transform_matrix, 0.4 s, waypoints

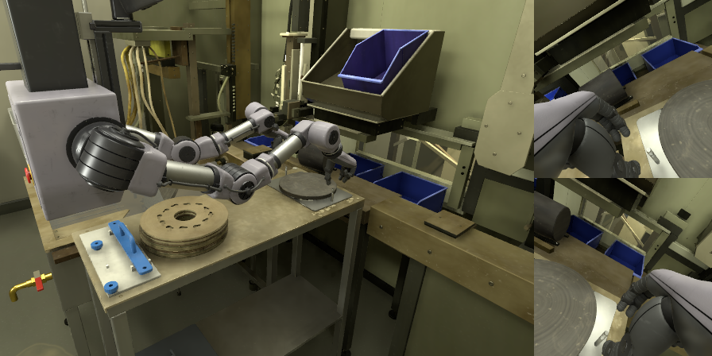R 759 -163 92, 4 12 -99, 100 -7 3, 44, tips 19 18 124, 23 77 125, 5 78 125, -11 40 66, -27 37 59. L 757 127 88, 4 -12 -99, -99 -15 -2, 35, tips 16 -23 125, 23 -71 125, 5 -74 125, -11 -40 66, -27 -38 59. Base. Camera -98 -881 578, 56 72 -41, 80 -60 2
right matrix: 0.064 0.997 0.035 0.759 0.990 -0.068 0.123 -0.163 0.125 0.027 -0.992 0.092; gripper: 0.044; thumb: 0.019 0.018 0.124; index: 0.023 0.077 0.125; middle: 0.005 0.078 0.125; ring: -0.011 0.040 0.066; little: -0.027 0.037 0.059
left matrix: 0.145 -0.988 0.042 0.757 -0.981 -0.150 -0.123 0.127 0.128 -0.023 -0.991 0.088; gripper: 0.035; thumb: 0.016 -0.023 0.125; index: 0.023 -0.071 0.125; middle: 0.005 -0.074 0.125; ring: -0.011 -0.040 0.066; little: -0.027 -0.038 0.059
base: 0.000 0.000 0.000

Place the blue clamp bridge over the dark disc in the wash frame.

right matrix: -0.205 0.979 0.004 0.739 0.978 0.205 0.047 -0.186 0.046 0.014 -0.999 0.127; gripper: 0.047; thumb: 0.016 0.016 0.124
left matrix: 0.163 -0.986 0.013 0.748 -0.985 -0.164 -0.044 0.229 0.046 -0.006 -0.999 0.109; gripper: 0.025; thumb: 0.015 -0.023 0.124; middle: 0.005 -0.070 0.125; ring: -0.011 -0.041 0.066; little: -0.027 -0.038 0.060
